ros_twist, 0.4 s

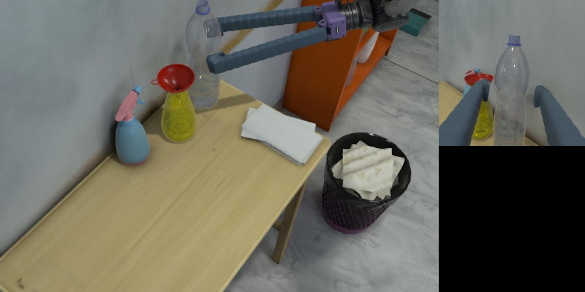R 380 -815 201, 97 -7 -22, -8 -99 -7, 106. Camera 528 70 1028, -11 -58 -81, -99 15 3

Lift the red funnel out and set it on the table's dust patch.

twist: {linear: {x: -0.144, y: 0.046, z: 0.119}, angular: {x: 0.00, y: 0.02, z: -0.14}}
gripper: {position: 0.106}
